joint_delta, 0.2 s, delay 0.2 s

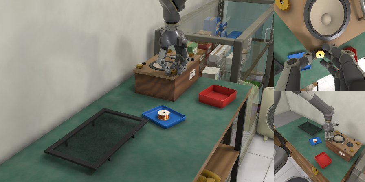R joints -8 46 -37 101 19 54 83, 576 -194 148, -4 -3 -100, -78 -63 5, 25, tips 0 -22 176, 30 16 177, 0 26 179, -30 15 177. Torso joints 843. Base. Camera 378 1218 683, 22 -88 -41, -97 -24 -1

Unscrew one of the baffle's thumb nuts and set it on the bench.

R588446629529396415105486t500510497i500499500m500489497r500499500 B500500500
